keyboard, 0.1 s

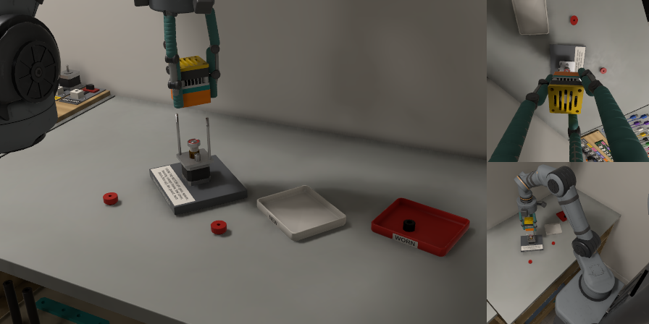R -99 352 945, 0 100 -1, -37 0 -93, 60. Base. Camera 535, -1 46 89, 100 3 0

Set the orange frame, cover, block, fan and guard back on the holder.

> f1 x10
